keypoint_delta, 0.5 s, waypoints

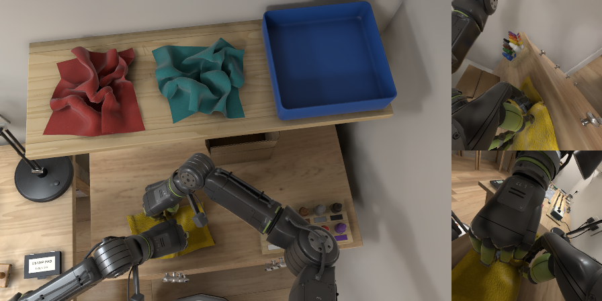R -146 1025 172, 2 100 -9, -96 -1 -27, 7, tips 15 32 125, 24 52 126, 6 55 125, -10 41 65, -21 39 59. L -120 1024 104, -4 98 21, -96 2 -27, 7, tips 14 -34 125, 24 -57 126, 7 -54 126, -10 -40 66, -22 -39 60. Base. Camera 1044, 1 95 32, 100 -1 0

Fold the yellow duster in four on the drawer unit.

R501504500496500498508500502t503534486i495484493m499486493r500500494l500500495 L499504500506500501493500497t505466485i497516494m498517491r500500495l501499496 B500500500
